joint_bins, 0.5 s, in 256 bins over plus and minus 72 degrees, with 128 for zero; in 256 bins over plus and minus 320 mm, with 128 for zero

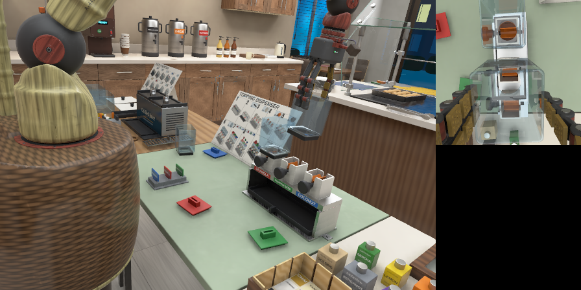R joints 24 35 11 72 3 67 -106, 661 -271 1140, -6 8 -100, 98 -17 -7, 77. Torso joints 333. Base. Camera -195 -728 1337, 67 65 -36, 72 -69 8

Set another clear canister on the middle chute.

128 133 132 129 128 118 128 132 128 128 128 128
